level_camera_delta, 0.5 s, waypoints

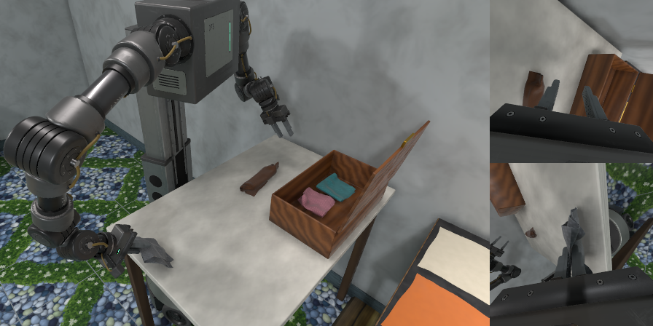R -270 746 623, 53 66 54, -46 75 -47, 5. L 193 641 1150, 53 84 -9, 69 -49 -54, 45. Base. Camera 822, 2 57 82, 100 -4 0

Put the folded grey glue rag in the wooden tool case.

R580426488487504512497 L500500500 B500500500
